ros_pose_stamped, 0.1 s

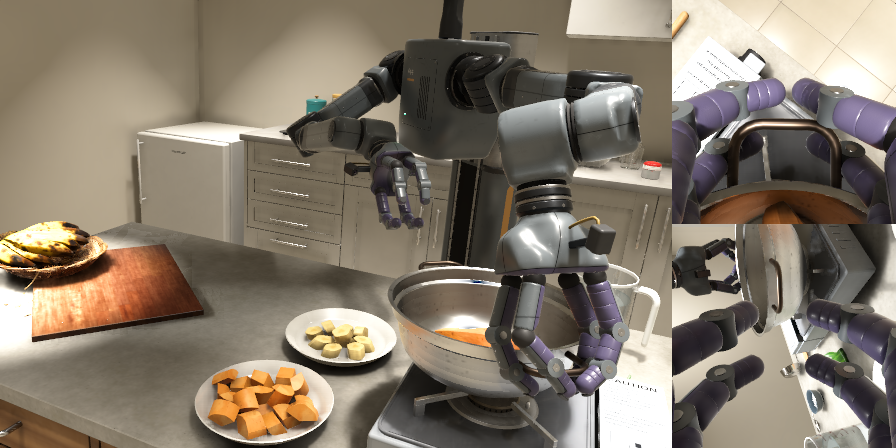R 396 484 243, 14 93 -34, -5 -34 -94, 32, tips 22 -26 176, 22 25 176, -22 25 175, -22 -25 175. L 464 963 196, 7 46 -88, 99 -14 0, 4, tips 22 14 172, 22 -9 171, -22 -25 175, -22 27 175. Camera 886 1346 516, -36 -89 -30, -93 36 5
right_pose: {position: {x: 0.3962, y: 0.4838, z: 0.2433}, orientation: {x: -0.817, y: 0.060, z: -0.044, w: 0.572}}
right_gripper: {position: 0.0321}
right_thumb: {thumb_x: 0.0225, thumb_y: -0.0261, thumb_z: 0.1756}
right_index: {index_x: 0.0221, index_y: 0.0252, index_z: 0.1761}
right_middle: {middle_x: -0.0221, middle_y: 0.0254, middle_z: 0.1754}
right_ring: {ring_x: -0.0221, ring_y: -0.0254, ring_z: 0.1755}
left_pose: {position: {x: 0.4639, y: 0.9629, z: 0.1957}, orientation: {x: -0.733, y: -0.637, z: -0.183, w: 0.156}}
left_gripper: {position: 0.0036}
left_thumb: {thumb_x: 0.0222, thumb_y: 0.0141, thumb_z: 0.1725}
left_index: {index_x: 0.0221, index_y: -0.0087, index_z: 0.1706}
left_middle: {middle_x: -0.0221, middle_y: -0.0247, middle_z: 0.1749}
left_ring: {ring_x: -0.0221, ring_y: 0.0271, ring_z: 0.1748}

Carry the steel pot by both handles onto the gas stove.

right_pose: {position: {x: 0.3930, y: 0.4710, z: 0.2509}, orientation: {x: -0.818, y: 0.059, z: -0.042, w: 0.571}}
right_gripper: {position: 0.0320}
right_thumb: {thumb_x: 0.0225, thumb_y: -0.0263, thumb_z: 0.1757}
right_index: {index_x: 0.0221, index_y: 0.0251, index_z: 0.1761}
right_middle: {middle_x: -0.0221, middle_y: 0.0255, middle_z: 0.1753}
right_ring: {ring_x: -0.0221, ring_y: -0.0257, ring_z: 0.1754}
left_pose: {position: {x: 0.4642, y: 0.9814, z: 0.1961}, orientation: {x: -0.733, y: -0.636, z: -0.184, w: 0.157}}
left_gripper: {position: 0.0034}
left_thumb: {thumb_x: 0.0222, thumb_y: 0.0139, thumb_z: 0.1724}
left_index: {index_x: 0.0221, index_y: -0.0082, index_z: 0.1710}
left_middle: {middle_x: -0.0221, middle_y: -0.0096, middle_z: 0.1708}
left_ring: {ring_x: -0.0221, ring_y: 0.0133, ring_z: 0.1716}
